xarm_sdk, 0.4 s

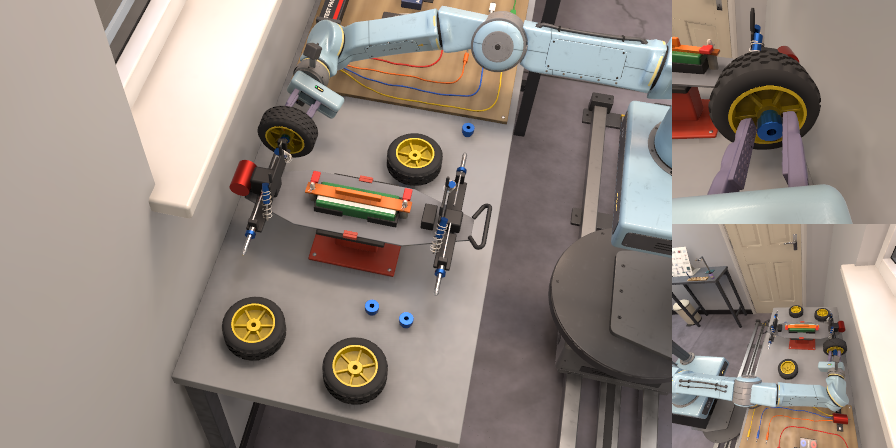R 821 198 135, 17 98 0, 91 -16 38, 28. Base. Camera 463 1164 1301, 15 -53 -83, -97 -25 -2
arm.set_servo_cartesian([821.0, 197.8, 134.6, 90.6, -67.9, 169.5])
arm.set_gripper_position(332)
base.move(0.0, 0.0, 0.0)

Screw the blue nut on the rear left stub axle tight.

arm.set_servo_cartesian([818.3, 198.1, 140.1, 90.0, -34.7, 170.8])
arm.set_gripper_position(466)
base.move(0.0, -0.1, 0.0)
